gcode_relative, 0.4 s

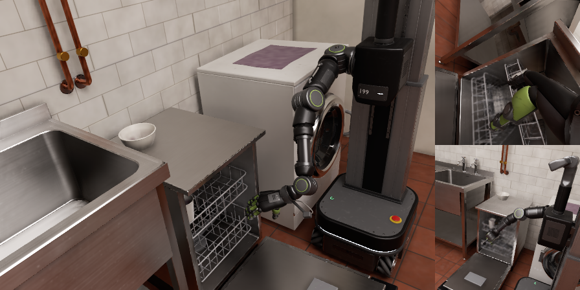R 571 -215 302, -8 -42 -90, 71 -66 25, 83, tips 16 -2 114, 25 99 110, 6 102 115, -12 102 110, -29 96 92. Camera 1365 338 1175, -64 -59 -50, -62 78 -12

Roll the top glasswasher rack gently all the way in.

M2
